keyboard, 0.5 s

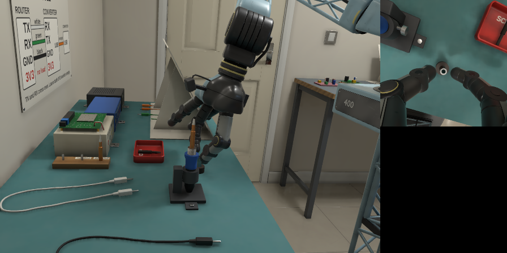R 44 278 682, -28 96 -5, -42 -8 90, 22, tips 0 -24 176, 30 124 157, 0 22 178, -30 125 157. Camera 1186, 2 31 95, 100 -6 0

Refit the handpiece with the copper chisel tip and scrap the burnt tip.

> f16 w1 x1
